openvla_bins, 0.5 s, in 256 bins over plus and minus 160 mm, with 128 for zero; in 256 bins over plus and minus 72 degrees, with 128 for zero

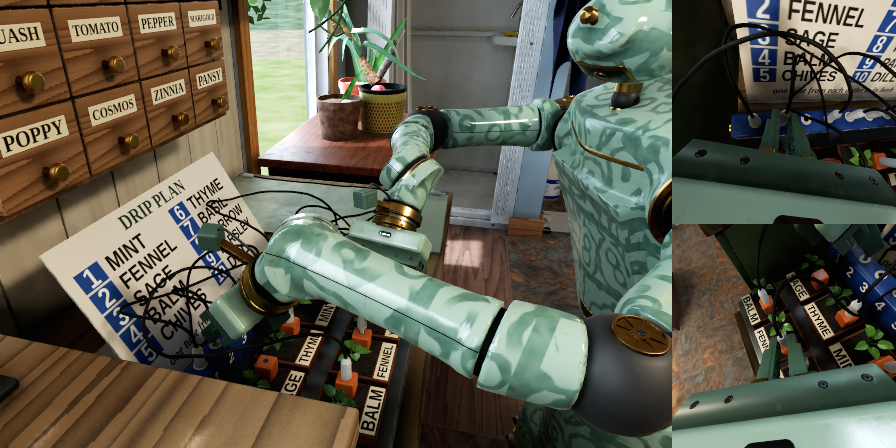R 40 120 650, -34 92 -22, -87 -21 46, 11. L -154 135 618, -59 50 64, 50 -39 77, 12. Base. Camera 463, -1 -90 -44

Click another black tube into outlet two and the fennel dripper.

128 137 132 128 128 128 1 128 137 133 128 128 128 0 128 128 128
